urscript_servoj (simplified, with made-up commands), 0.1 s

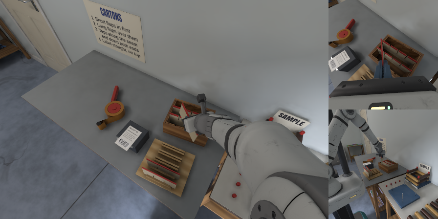R joints -102 33 109 89 20 68, -141 606 216, -44 50 -75, 75 66 -1, 2. Torso joints 544. Base. Head 111 53. Camera -103 219 786, -21 56 -80, 93 36 0
servoj([-1.7727, 0.5687, 1.9092, 1.5552, 0.3432, 1.1907])
rq_move(251)
set_torso([0.544])
set_base([0.000, 0.000, 0.0000])
set_head([1.9372, 0.9333])

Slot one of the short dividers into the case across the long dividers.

servoj([-1.7889, 0.5836, 1.8862, 1.7736, 0.2309, 1.1189])
rq_move(254)
